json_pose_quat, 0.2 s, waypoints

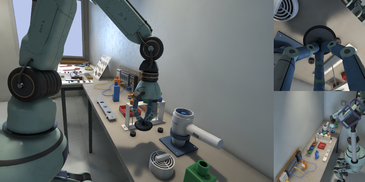R 309 -199 111, 0 0 -100, -14 99 0, 1, tips 0 -8 146, 9 5 146, -6 3 146. Base. Camera 61 -588 351, 44 85 -28, 89 -44 8
{"arm": {"position": [0.309, -0.199, 0.111], "rotation": [0.001, -0.072, 0.997, -0.002], "gripper": 0.001, "thumb": [0.000, -0.008, 0.146], "index": [0.009, 0.005, 0.146], "middle": [-0.006, 0.003, 0.146]}, "base": [0.000, 0.000, 0.000]}

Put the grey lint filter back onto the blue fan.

{"arm": {"position": [0.310, -0.199, 0.160], "rotation": [0.000, -0.072, 0.997, -0.002], "gripper": 0.000, "thumb": [0.000, 0.000, 0.142], "index": [-0.001, -0.003, 0.140], "middle": [0.003, -0.002, 0.141]}}
